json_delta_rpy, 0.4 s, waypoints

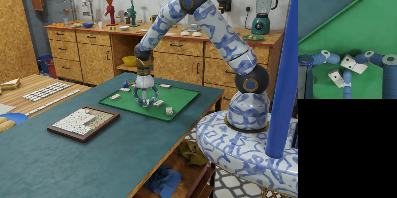R 517 -7 13, -1 0 -100, 49 -87 0, 36, tips 0 -26 132, 22 13 132, -22 13 132. Base. Camera -110 892 546, 51 -75 -42, -84 -54 -5

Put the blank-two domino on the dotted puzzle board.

{"arm": {"position": {"x": 0.1, "y": 0.4, "z": -2.8}, "rotation": {"roll": 0.1, "pitch": -0.1, "yaw": 0.1}, "grip": 0.18, "thumb": {"thumb_x": 0.0, "thumb_y": 3.4, "thumb_z": -1.4}, "index": {"index_x": -5.7, "index_y": -3.3, "index_z": -1.6}, "middle": {"middle_x": 5.3, "middle_y": -3.3, "middle_z": -1.6}}, "base": {"forward": 0.1, "left": -0.1, "turn_left": 0.0}}
